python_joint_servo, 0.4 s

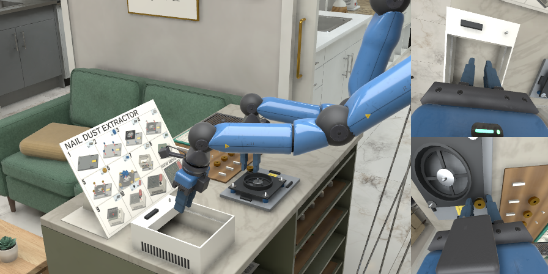R joints 12 5 95 0 -100 -68, 463 -295 55, 0 0 -100, 83 -56 0, 32. L joints -13 45 45 9 -74 152, 716 34 131, 23 -20 -95, -64 -77 1, 24. Torso joints 829. Base. Camera 803 1247 864, -11 -91 -40, -99 13 -2
right.servo_j([0.204, 0.096, 1.660, -0.001, -1.754, -1.181])
right.gripper.move(0.032)
left.servo_j([-0.229, 0.785, 0.778, 0.150, -1.284, 2.655])
left.gripper.move(0.024)
torso.move(0.829)
base.move(0.000, 0.000, 0.000)

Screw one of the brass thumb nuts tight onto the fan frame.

right.servo_j([0.204, 0.094, 1.663, 0.001, -1.756, -2.065])
